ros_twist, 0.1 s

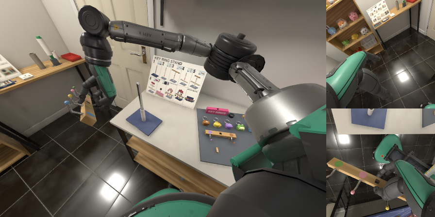R 425 70 1138, -7 83 -56, -19 -56 -81, 20, tips 16 30 124, 25 65 125, 7 65 125, -10 43 56, -22 42 51. L 253 463 1276, 11 -17 -98, -82 -57 1, 96, tips 15 12 123, 21 -106 124, 4 -106 125, -13 -107 122, -28 -104 102. Base. Head -25 43. Camera 98 -34 1379, 63 -31 -71, -42 -91 2

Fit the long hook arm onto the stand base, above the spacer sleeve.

right_twist: {linear: {x: 0.118, y: -0.085, z: 0.009}, angular: {x: -0.63, y: -0.69, z: 0.30}}
right_gripper: {position: 0.006}
right_thumb: {thumb_x: 0.000, thumb_y: 0.000, thumb_z: 0.000}
right_index: {index_x: 0.000, index_y: 0.000, index_z: 0.000}
right_middle: {middle_x: 0.000, middle_y: 0.000, middle_z: 0.000}
right_ring: {ring_x: 0.000, ring_y: 0.000, ring_z: 0.000}
right_little: {little_x: 0.000, little_y: 0.000, little_z: 0.000}
left_twist: {linear: {x: 0.000, y: 0.000, z: 0.000}, angular: {x: 0.00, y: 0.00, z: 0.00}}
left_gripper: {position: 0.096}
left_thumb: {thumb_x: 0.000, thumb_y: 0.000, thumb_z: 0.000}
left_index: {index_x: 0.000, index_y: 0.000, index_z: 0.000}
left_middle: {middle_x: 0.000, middle_y: 0.000, middle_z: 0.000}
left_ring: {ring_x: 0.000, ring_y: 0.000, ring_z: 0.000}
left_little: {little_x: 0.000, little_y: 0.000, little_z: 0.000}
cmd_vel: {linear: {x: 0.000, y: 0.000}, angular: {z: 0.00}}
head: {pan: 0.00, tilt: 0.00}
